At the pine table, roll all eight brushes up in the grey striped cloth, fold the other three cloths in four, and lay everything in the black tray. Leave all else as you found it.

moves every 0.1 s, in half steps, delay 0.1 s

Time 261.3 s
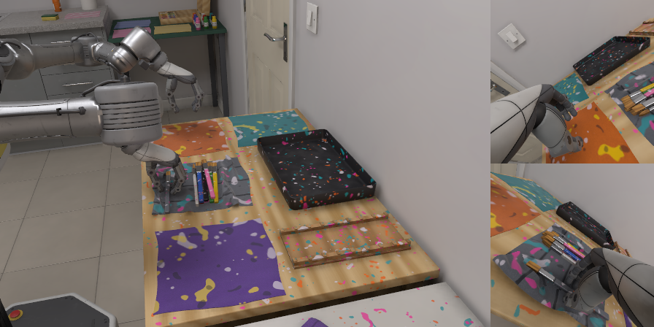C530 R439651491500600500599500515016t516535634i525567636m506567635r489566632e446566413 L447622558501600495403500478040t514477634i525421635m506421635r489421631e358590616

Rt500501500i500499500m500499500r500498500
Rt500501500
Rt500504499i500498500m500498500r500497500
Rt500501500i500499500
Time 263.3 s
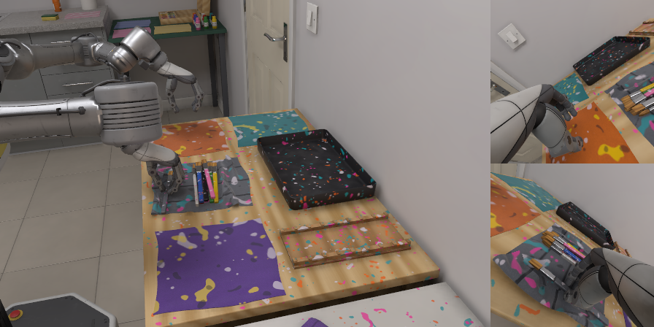C530 R439651491500600500599500515008t517539635i525563636m507562635r489558631e446565413 L447622558501600495403500478040t514477634i525421635m506421635r489421631e358590616

R500480500
R501474501
R504474502
R506478503
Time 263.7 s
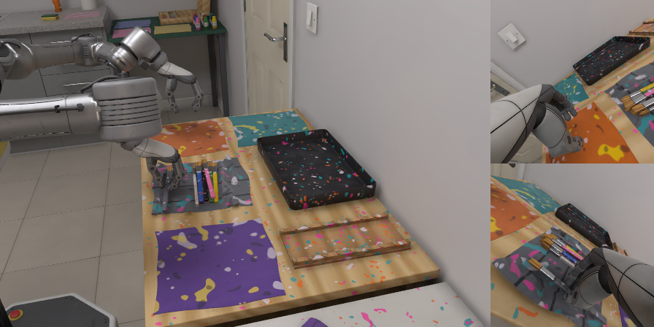C530 R440648491500600500599500515007t517539635i525563636m507562635r489558631e446563413 L447622558501600495403500478040t514477634i525421635m506421635r489421631e358590616

R511484506
R518488507500498500500
R528488509
R535490511500498500500
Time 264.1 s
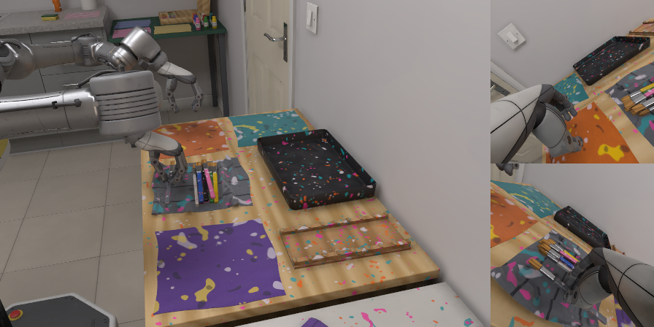C530 R442644492500600500599500515007t517539635i525563636m507562635r489558631e445561413 L447622558501600495403500478040t514477634i525421635m506421635r489421631e358590616

R539492512501498499500
R541492514501498499500
R539494512
R535496511500498500500
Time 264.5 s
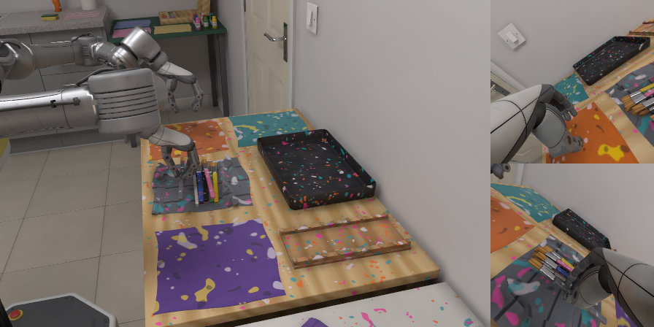C530 R451643496500600500599500517007t517539635i525563636m507562635r489558631e445560412 L447622558501600495403500478040t514477634i525421635m506421635r489421631e358590616

R532500511
R528504509
R527508508
R524510508
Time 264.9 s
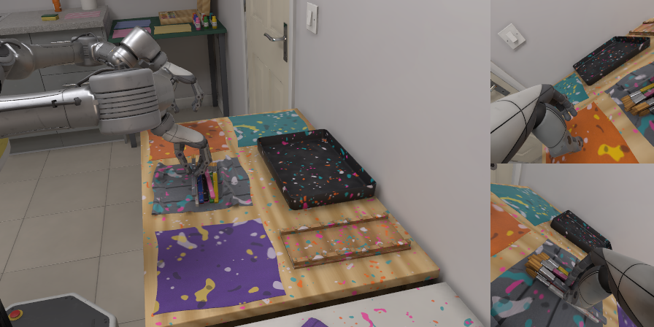C530 R458643498499600500598501518007t517539635i525563636m507562635r489557631e445560413 L447622558501600495403500478040t514477634i525421635m506421635r489421631e358590616

R518508505
R511506503
hold
R500500497
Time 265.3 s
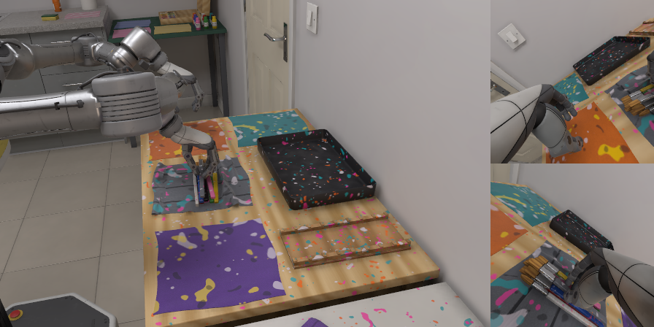C530 R462645500500600500598500518007t517539635i525563636m507562635r489557631e446562414 L447622558501600495403500478040t514477634i525421635m506421635r489421631e358590616

hold
hold
R500500497501498499500
R500500497501496499500
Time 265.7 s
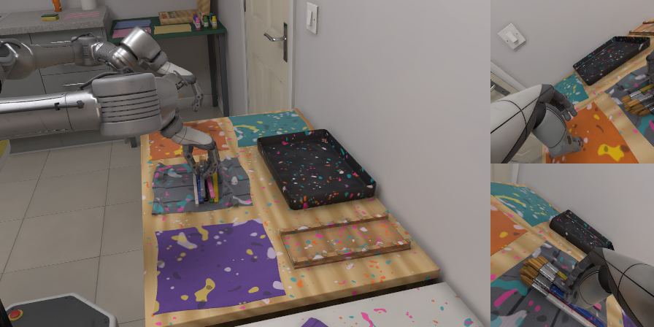C530 R462645500500600500598500518007t517539635i525563636m507562635r489557631e446562414 L447622558501600495403500478040t514477634i525421635m506421635r489421631e358590616

R500502494500496500500
R500502494500494500500
R502502496500494500500
R502502496500496500500
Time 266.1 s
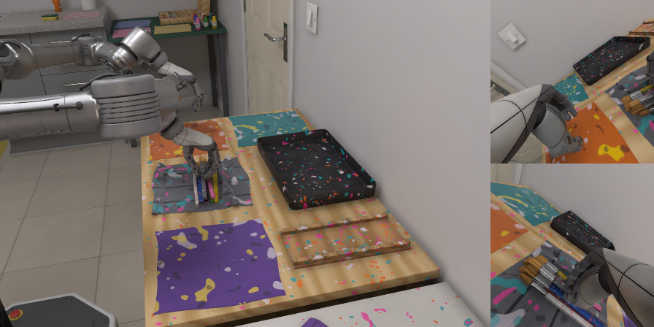C530 R463646499500600500598500521007t517539635i525563636m507562635r489557631e446562413 L447622558501600495403500478040t514477634i525421635m506421635r489421631e358590616

hold
hold
hold
hold
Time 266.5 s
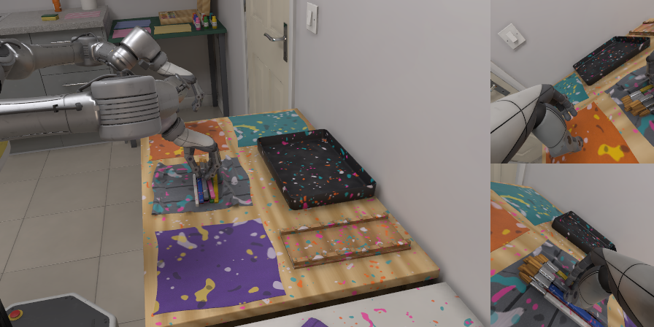C530 R463646499500600500597500523007t517539635i525563636m507562635r489557630e446563412 L447622558501600495403500478040t514477634i525421635m506421635r489421631e358590616

hold
Rt501506498i499496499m500498499
R497496497t500501500i500499500m500499500
Rt500499500i500501500m500501500r500501500
hold
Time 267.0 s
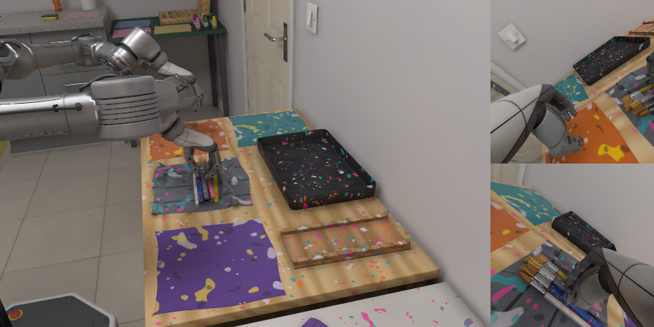C530 R463646499500600500597500523009t516538635i525564636m507563636r489557630e446563412 L447622558501600495403500478040t514477634i525421635m506421635r489421631e358590616

Rt500499500i500501500m500501500r500502500
Ri500502500m500502500r500502500
Ri500501500m500501500r500503500
Rr500505501
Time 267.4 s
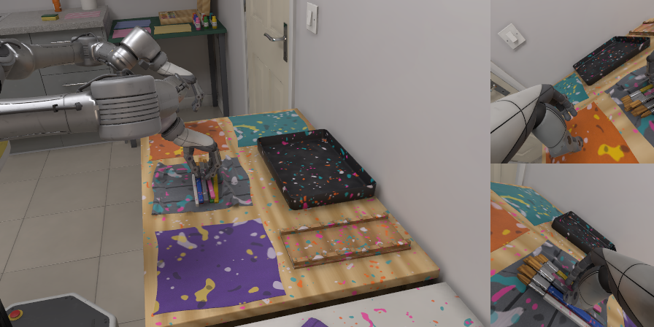C530 R463646499500600500597500523012t516537635i525565636m507564636r489559630e446562412 L447622558501600495403500478040t514477634i525421635m506421635r489421631e358590616

Rt500498500i500501500m500501500r500506501
R499496499t499495500i500504500m500505500r500508501
Rt499495499i500504499r500507500
hold
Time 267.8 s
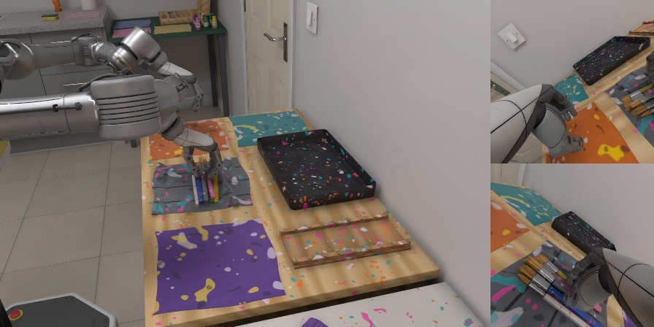C530 R463646499500600500597500523017t516534635i525568636m507567636r489567632e446562412 L447622558501600495403500478040t514477634i525421635m506421635r489421631e358590616

R497498497
hold
hold
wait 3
R500492497t500498500i500501500m500502499r500501500 L500504486
